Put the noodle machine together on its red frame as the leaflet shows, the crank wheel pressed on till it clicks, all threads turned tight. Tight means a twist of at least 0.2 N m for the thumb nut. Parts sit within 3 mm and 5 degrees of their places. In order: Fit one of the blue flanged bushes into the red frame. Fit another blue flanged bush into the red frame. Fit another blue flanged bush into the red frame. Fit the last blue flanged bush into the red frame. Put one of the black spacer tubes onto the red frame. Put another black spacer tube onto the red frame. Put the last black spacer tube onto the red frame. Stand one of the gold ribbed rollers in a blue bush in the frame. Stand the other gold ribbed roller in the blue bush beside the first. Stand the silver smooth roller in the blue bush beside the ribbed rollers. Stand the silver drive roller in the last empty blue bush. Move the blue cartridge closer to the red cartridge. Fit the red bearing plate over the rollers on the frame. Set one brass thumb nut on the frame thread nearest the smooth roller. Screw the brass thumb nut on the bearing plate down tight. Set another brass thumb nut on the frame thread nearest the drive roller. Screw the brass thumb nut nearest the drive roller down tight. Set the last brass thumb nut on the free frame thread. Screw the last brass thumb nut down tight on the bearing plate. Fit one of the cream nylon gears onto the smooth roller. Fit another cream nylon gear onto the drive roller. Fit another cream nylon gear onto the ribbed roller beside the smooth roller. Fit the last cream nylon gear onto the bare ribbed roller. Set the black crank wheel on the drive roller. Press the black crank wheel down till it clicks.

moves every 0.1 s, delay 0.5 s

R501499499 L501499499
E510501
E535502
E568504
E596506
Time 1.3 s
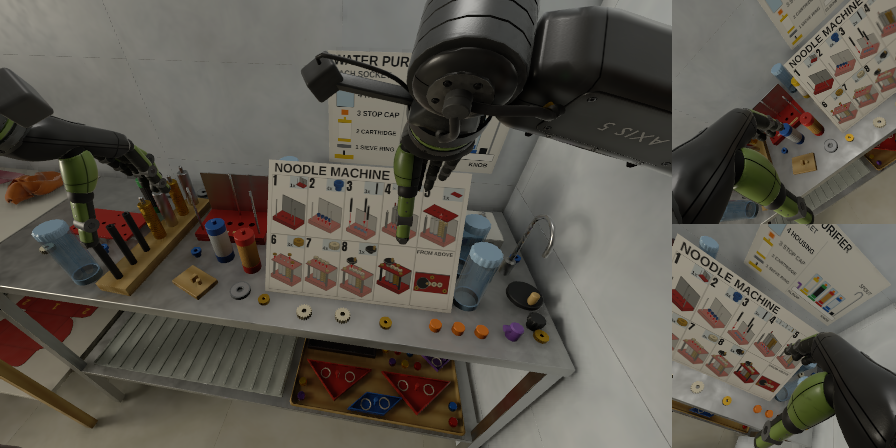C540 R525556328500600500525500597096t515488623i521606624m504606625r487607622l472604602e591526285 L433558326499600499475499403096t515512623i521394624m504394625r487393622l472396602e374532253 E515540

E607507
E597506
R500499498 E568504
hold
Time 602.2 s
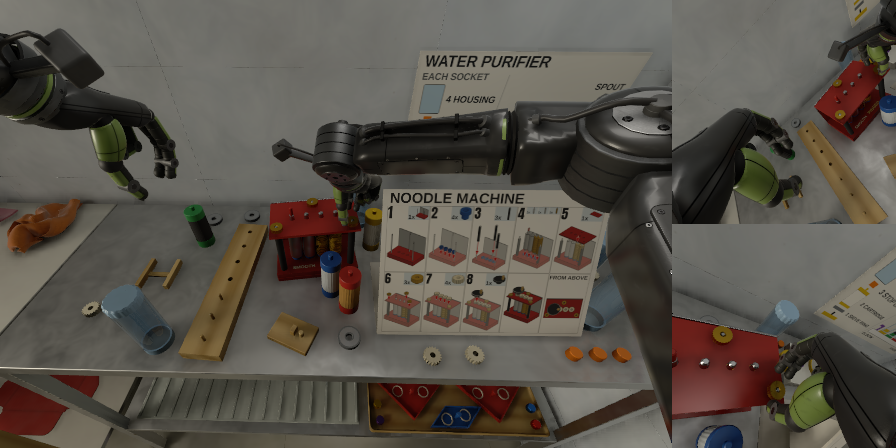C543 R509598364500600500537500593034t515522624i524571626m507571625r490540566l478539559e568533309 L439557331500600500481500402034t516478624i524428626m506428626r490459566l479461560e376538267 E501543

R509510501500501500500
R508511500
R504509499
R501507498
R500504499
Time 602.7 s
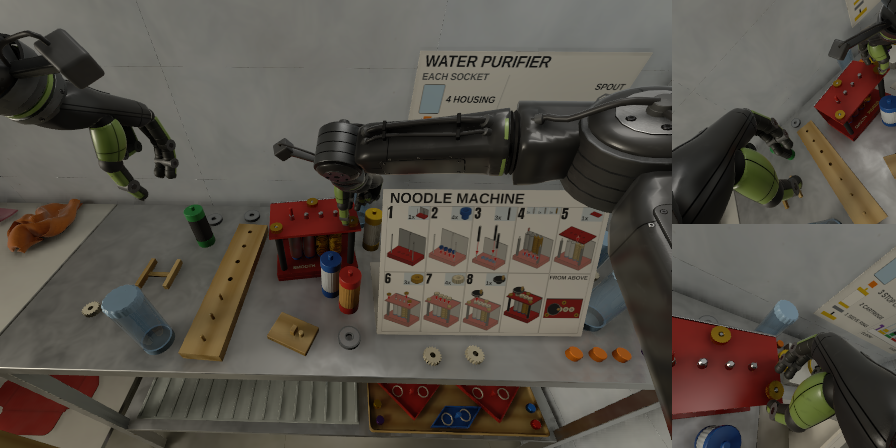C543 R509598365500600500537500593034t515522624i524571626m507571625r490540566l478539559e569533309 L439557331500600500481500402034t516478624i524428626m506428626r490459566l479461560e376538267 E501543

hold
hold
hold
Rt500499500i500502500m500501500
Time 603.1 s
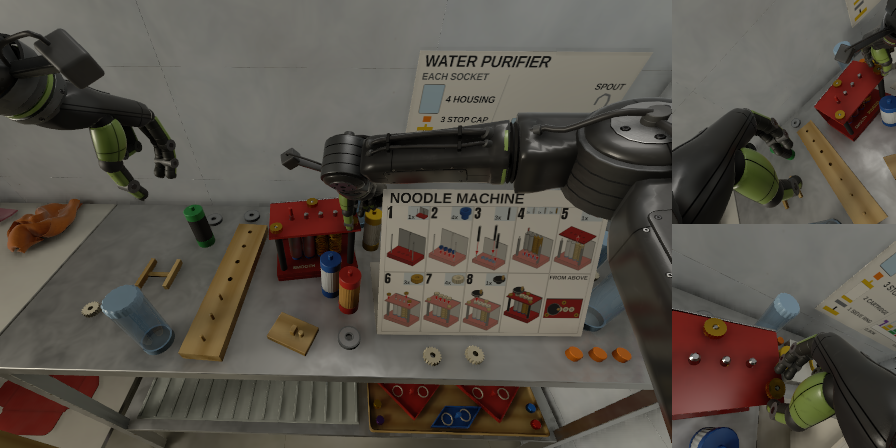C543 R512603365500600500538500593033t515523624i524570626m507571625r490540566l478539559e570536309 L439557331500600500481500402034t516478624i524428626m506428626r490459566l479461560e376538267 E501543

hold
Ri500503500
hold
R502492499
R502478499e500487497
R501465499e500481495
R500459498i500499500e500480494
R502458498500496500500e504481493
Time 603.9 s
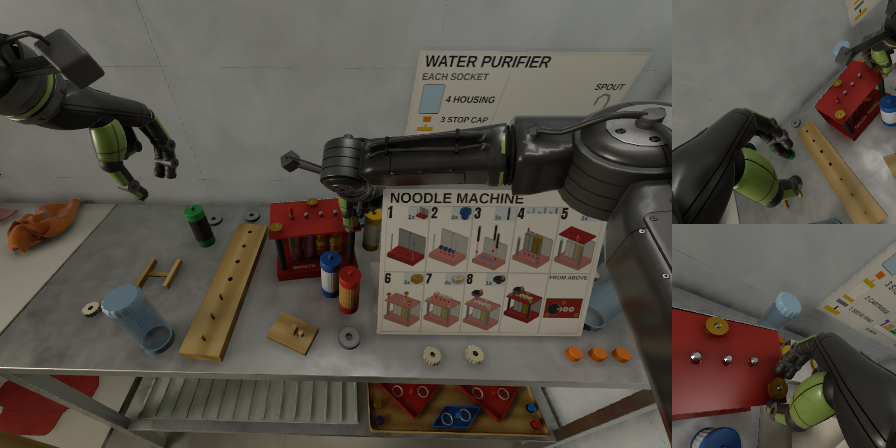C543 R511604365500600500538500593034t515522624i524570625m507571625r490540566l478539559e570536310 L439557332500600500481500402034t516478624i524428626m506428626r490459566l479461560e376538267 E501543

R504456498500490500500
R509457495500485500500
R516460490500482500500
R524466484500481500500
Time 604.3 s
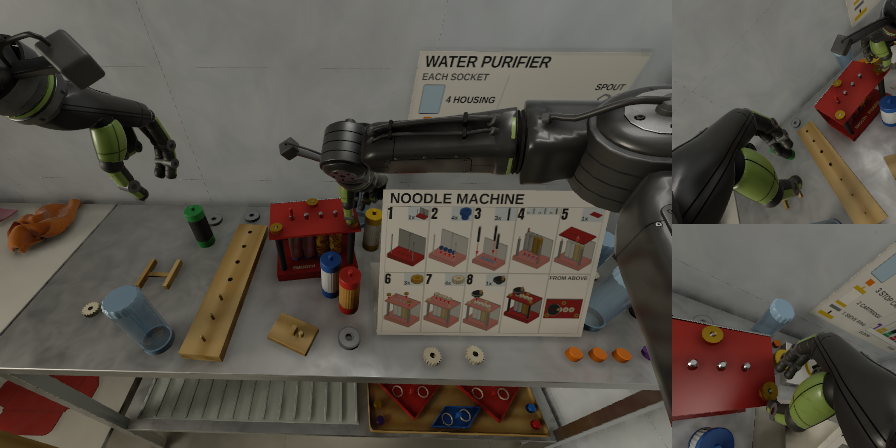C543 R512596365500600500538500593035t515522624i524572625m507571625r490540566l478539559e570532308 L439557331500600500481500402034t516478624i524428626m506428626r490459566l479461560e376538267 E501543

R531474480500481500500
R535482477500481500500e546500476
R537488477500481500500e547505473
R538493476500481500500e545510472
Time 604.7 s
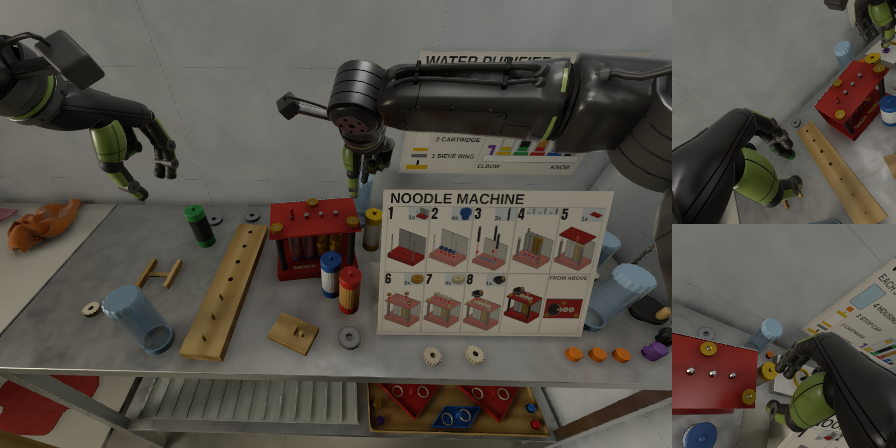C543 R513578364500600500525500597035t515522624i524571625m507571625r490540566l478539559e576524305 L439557331500600500481500402034t516478624i524428626m506428626r490459566l479461560e377538267 E501543

R538493476500481500500
R538493475499481500500
R538494475499481500500
R538494476500481500500
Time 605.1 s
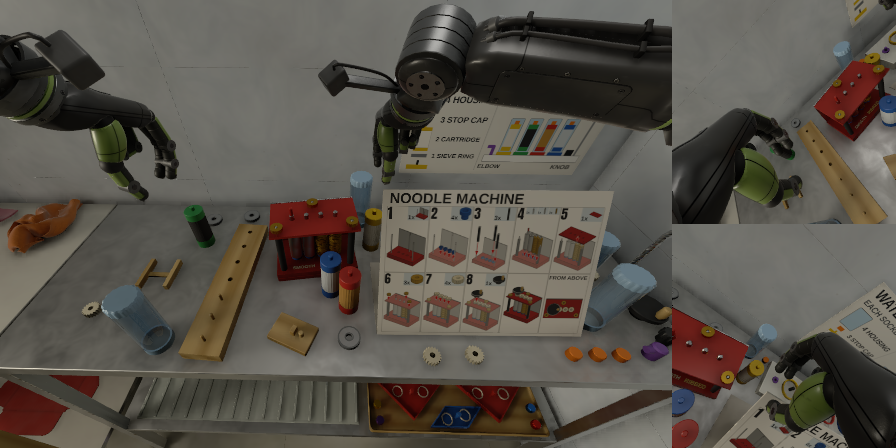C543 R525567356500600501497499600035t515522624i524571625m507571625r490540566l478539559e594522296 L439557331500600500481500402034t516478624i524428626m506428626r490459566l479461560e376538267 E501543

R538493476500480500500
R538493476499480499500
R538494475499481499500
R533501479500482500500
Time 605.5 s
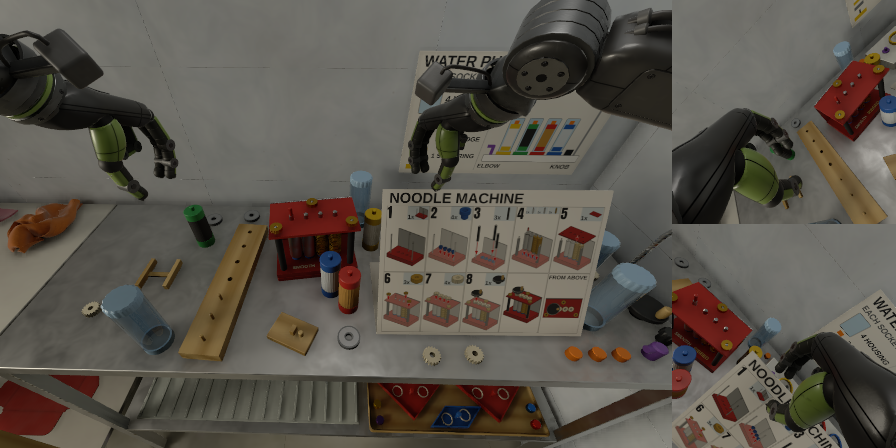C543 R541564346500600501469500595035t515522624i524571625m507571625r490540566l478539559e613527283 L439557332500600500481500402034t516478624i524428626m506428626r490459566l479461560e376538267 E501543

R525513484500483500500
R515516490500487499500
R506509495500493499500
hold
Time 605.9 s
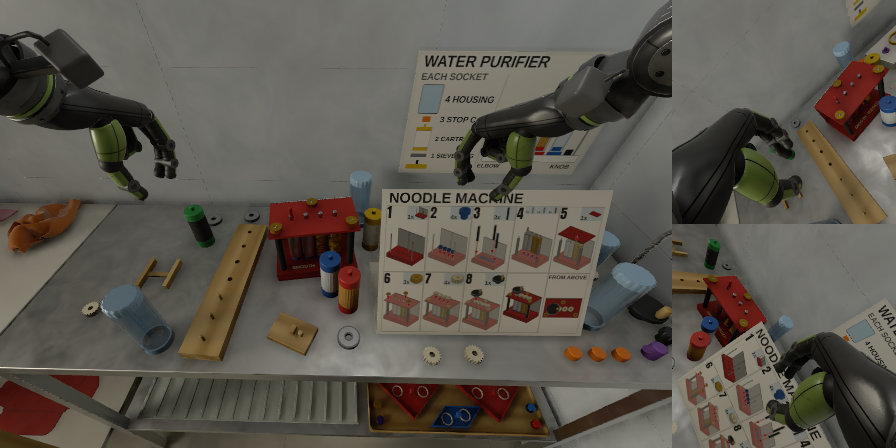C543 R557561336500600500443500582035t515522624i524571625m507571625r490540566l478539559e625536269 L439557332500600500481500402034t516478624i524428626m506428626r490459566l479461560e376538267 E501543

hold
hold
hold
hold
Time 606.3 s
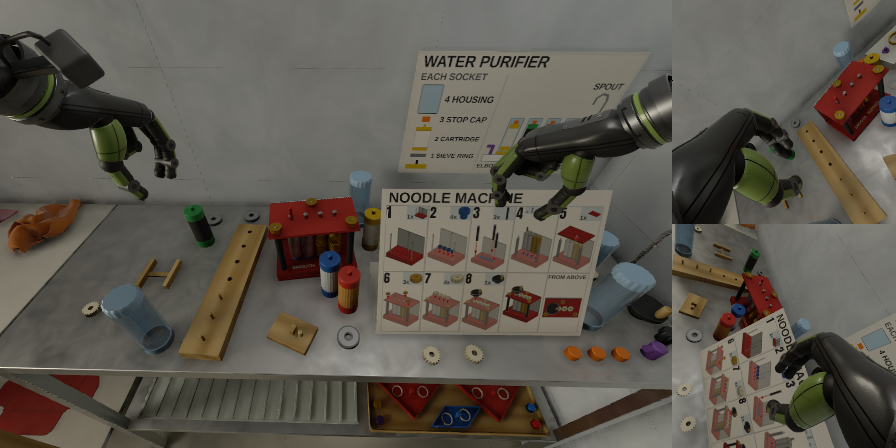C543 R568565329500600501425500567035t515522624i524571625m507571625r490540566l478539559e630542260 L439557332500600500481500402034t516478624i524428626m506428626r490459566l479461560e376538267 E501543

R499499499
hold
hold
hold
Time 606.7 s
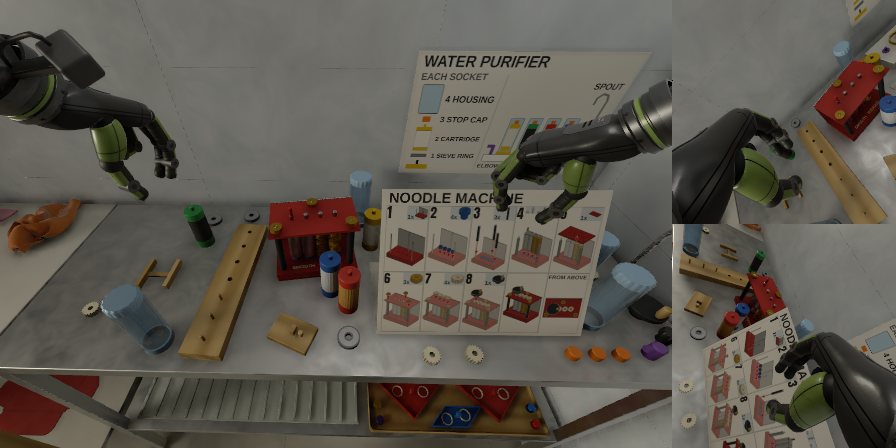C543 R568566329500600500424500565035t515522624i524571625m507571625r490540566l478539559e631543259 L439557332500600500481500402034t516478624i524428626m506428626r490459566l479461560e376538267 E501543

B500502505
B501508518
B502517537
B503525552
B503529560
B503529560
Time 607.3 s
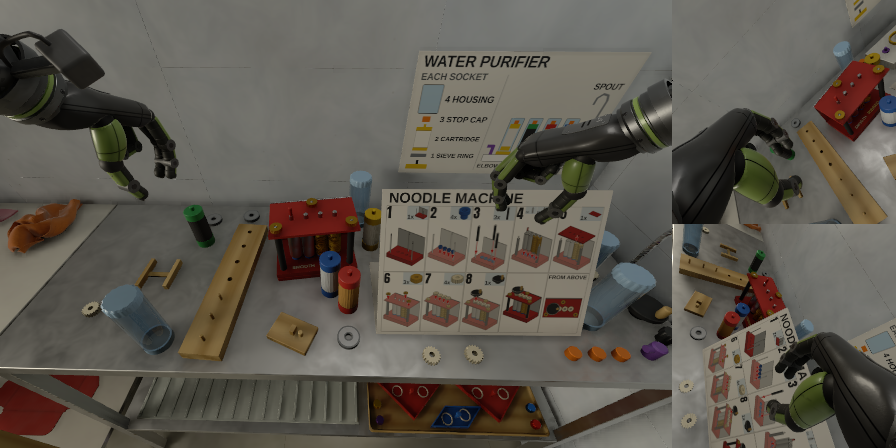C543 R568566329500600500424500565035t515522624i524571625m507571625r490540566l478539559e631543259 L439557332500600500481500402034t516478624i524428626m506428626r490459566l479461560e376538267 E501543

B502525553
B502518538
R506499496500500501500 B501509520
R506500498
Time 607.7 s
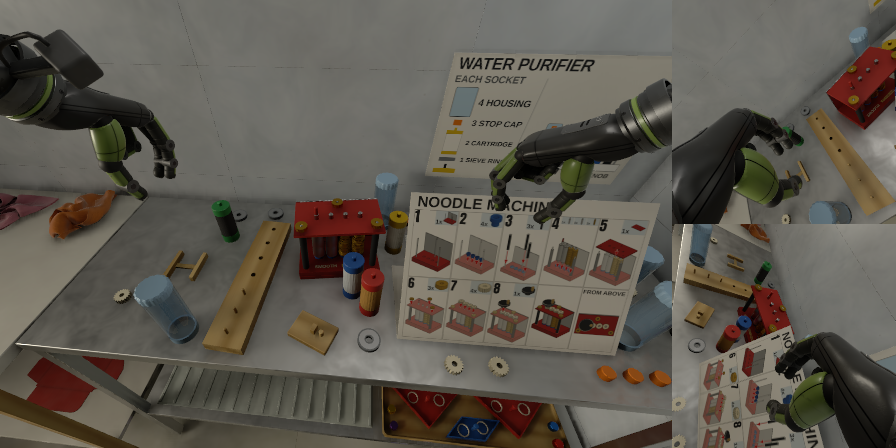C543 R567566329500600500424500565035t515522624i524571625m507571625r490540566l478539559e628542260 L438557332500600500481500402034t516478624i524428626m506428626r490459566l479461560e374538267 E501543

hold
hold
hold
hold
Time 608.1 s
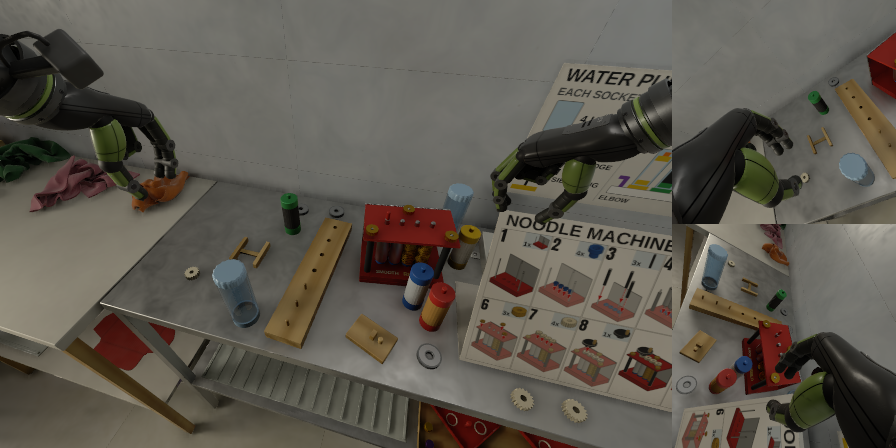C543 R568565329501600500424501565035t515522624i524571625m507571625r490540566l478539559e633543259 L439557331501600500481500402034t516478624i524428626m506428626r490459566l479461560e378538267 E501543

hold
hold
hold
R499493509500503500500
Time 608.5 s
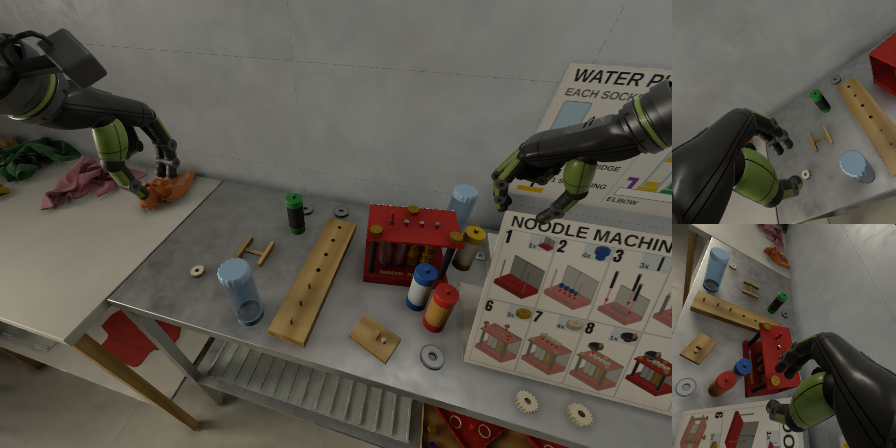C543 R568566329500600500424500565035t515522624i524571625m507571625r490540566l478539559e630543259 L439557332500600500481500402034t516478624i524428626m506428626r490459566l479461560e375538268 E501543

R497489522500506500500
R494501534500507500500
R492518541500508500500
R493530540500509500500
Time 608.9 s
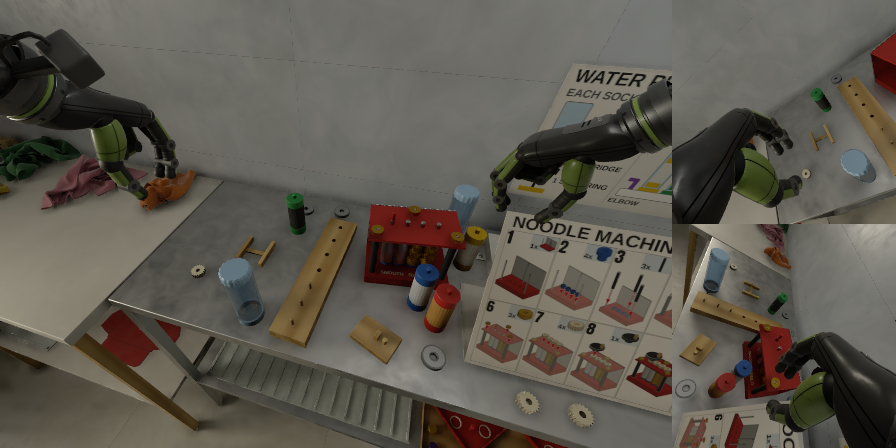C543 R568566329500600500424500565035t515522624i524571625m507571625r490540566l478539559e631543259 L439557332500600500481500402034t516478624i524428626m506428626r490459566l479461560e376538267 E501543

R495535534501508500500e491504518
R497536520501506501500
R499535507501504501500
R500535499501502500500
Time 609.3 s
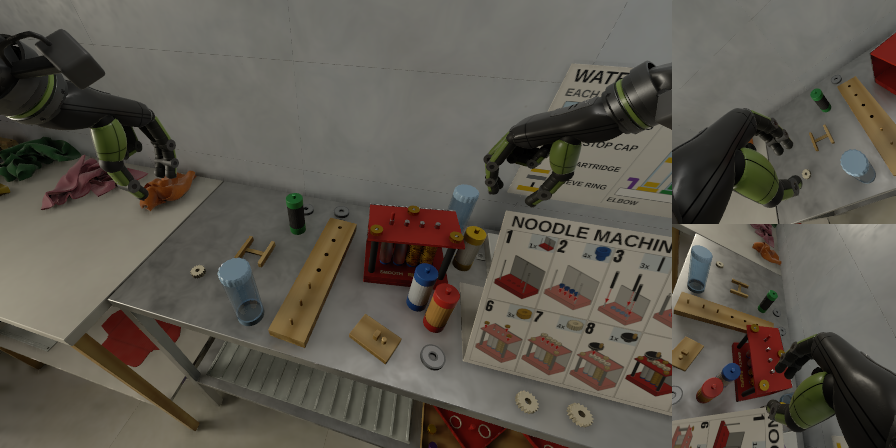C543 R566564338500600500429500570035t515522624i524571625m507571625r490540566l478539559e627540266 L439557332500600500481500402034t516478624i524428626m506428626r490459566l479461560e376538268 E501543

R500534498
R500531499
R500527499
R500516499
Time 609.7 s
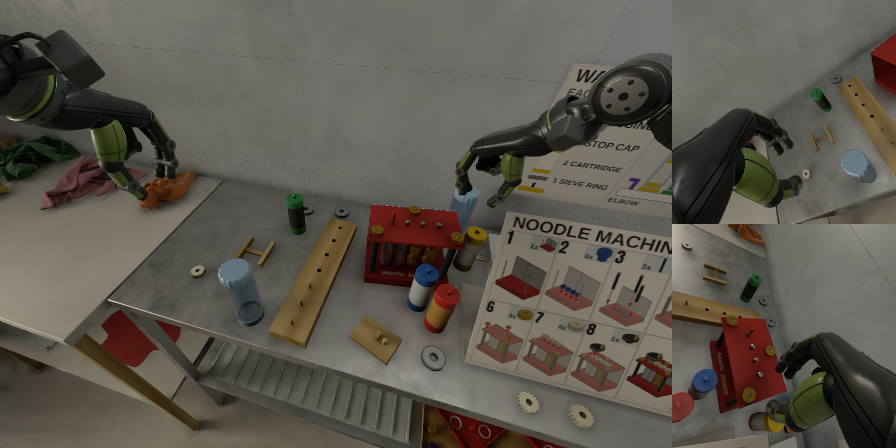C543 R564579352500600499437500578035t515522624i524571625m507571625r490540566l478539559e624542274 L439557332500600500481500402034t516478624i524428626m506428626r490459566l479461560e376538267 E501543

hold
hold
R500499498
R500500499
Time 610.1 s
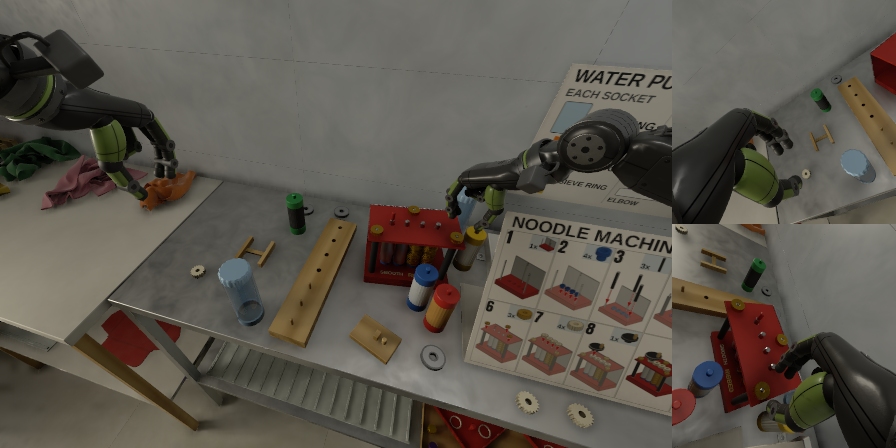C543 R564593353500600500438500579035t515522624i524571625m507571625r490540566l478539559e625548274 L439557332500600500481500402034t516478624i524428626m506428626r490459566l479461560e376538267 E501543

R499506500t501504500i500497500m500498500r500500499l500500499
R497512501t500499500i500499500m499500500r500500501l501500500
R498513500t500504499i500497499m500498499r500500499
R499510499t500499500i500501500m500500501r500500501
